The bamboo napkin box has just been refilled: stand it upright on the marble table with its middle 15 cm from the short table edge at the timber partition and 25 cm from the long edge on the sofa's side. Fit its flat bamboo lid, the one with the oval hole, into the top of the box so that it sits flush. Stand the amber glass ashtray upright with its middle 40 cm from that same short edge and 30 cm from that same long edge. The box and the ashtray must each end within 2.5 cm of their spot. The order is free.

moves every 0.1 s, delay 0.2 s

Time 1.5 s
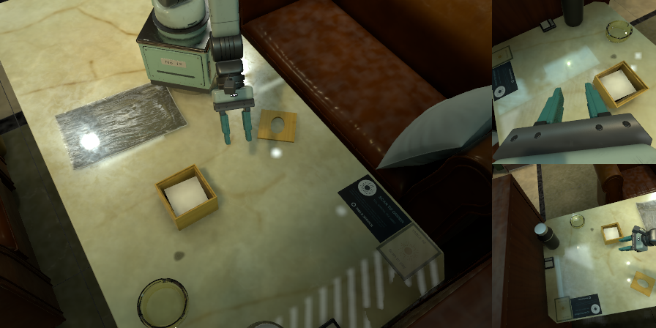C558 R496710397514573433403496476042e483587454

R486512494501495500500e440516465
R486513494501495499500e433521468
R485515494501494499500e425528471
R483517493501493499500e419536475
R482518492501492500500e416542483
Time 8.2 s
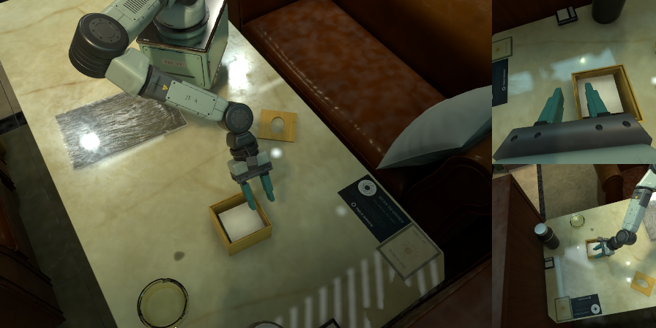C558 R513732366530576442411500454041e427645411

R501524500e501523496
R501521499e501521497
R500516499500500500464e501515498
R499509500e501508499
R500504500e500504500
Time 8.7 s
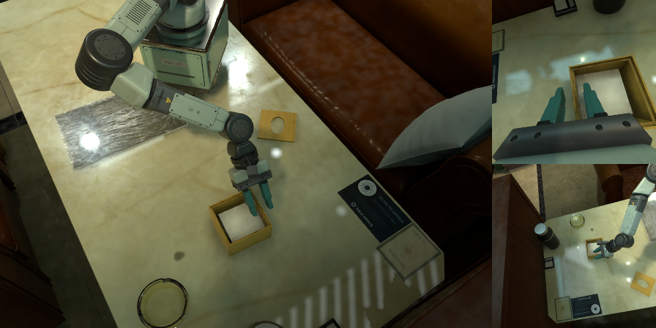C558 R513742365530576442411500454029e427653409

hold
hold
R500496500
R500490500
R501481500
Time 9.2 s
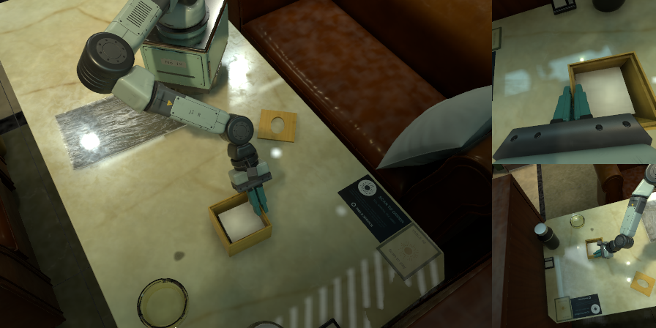C558 R513743365529576441411499455009e428655409

R502476501e498480504
R499478500e498482503
R499483500e499486503
R500490500
hold
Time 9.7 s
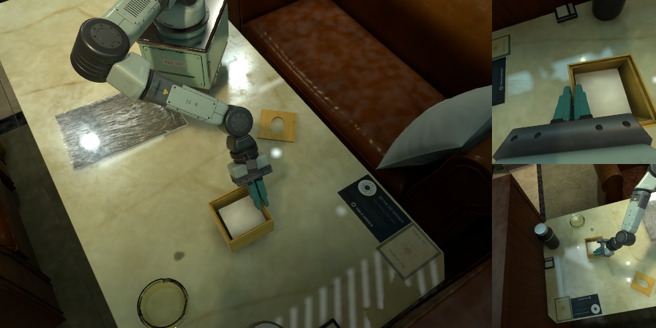C558 R513734365530576442411501454009e427647410

hold
R506499497
R515499493
R527499488e526504492
R536499484499500501500e535507490
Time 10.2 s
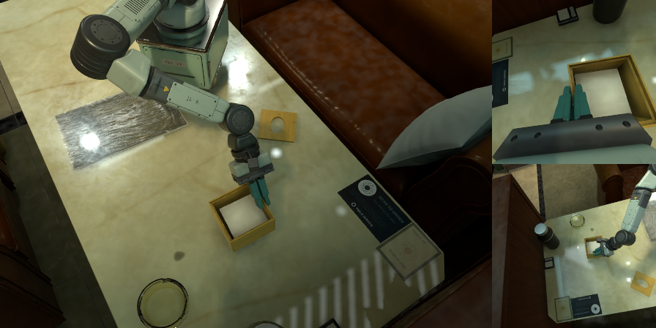C558 R514732365530576442411501454009e427645411

R544499481e542508490
R548499479e546508492
R550499478500499500500e548509494
R551499478e549510497
R550499478e549512499
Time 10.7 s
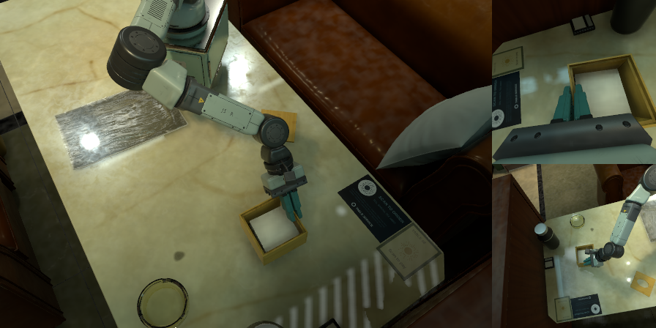C558 R536733355530576442411500454009e446648406

R551499478e551515502
R549499477e551517505
R551499477499499500500e553521509
R549500478e554525514
R546503479e557529519
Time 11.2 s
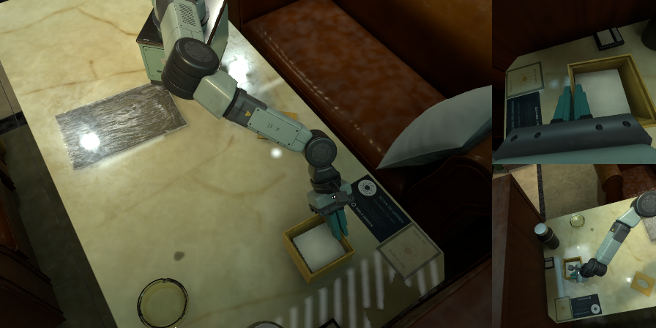C558 R562733344530576443412500453009e472656406

R533513485e547531519
R516523492
R506524496
R502519498
R499510499
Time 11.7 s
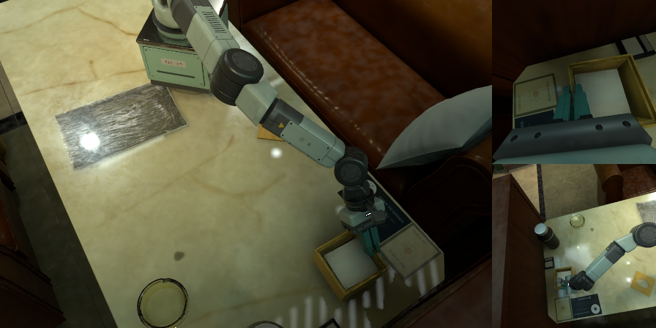C558 R579739336531576443412500453009e496670415

R499507500501500500529
hold
hold
hold
hold
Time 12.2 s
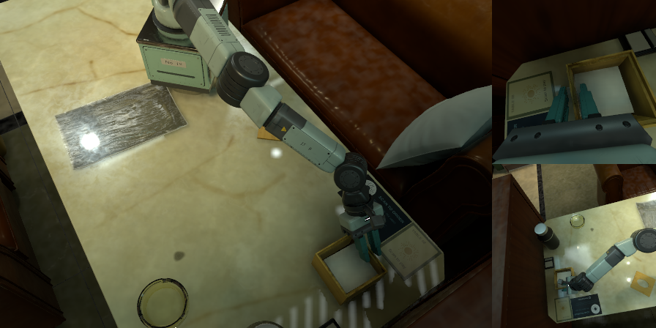C558 R580743336530576443412500453032e500675417

hold
R500493500
R499483500500500500508
R492471498499501500500
R483465495500503500500
R466473490500506500500e467474484
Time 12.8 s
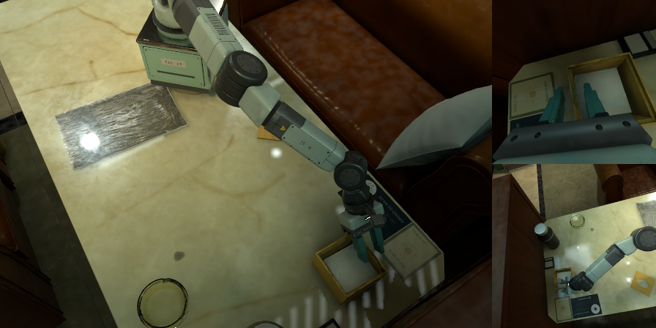C558 R579740336531576443412500453038e498672416

R452486486500508500500e459481484
R444497484500509500500e458487486
R443501483501510500500e461489489
R442504483501510500500e463492492
R442505483500510500500e465493493
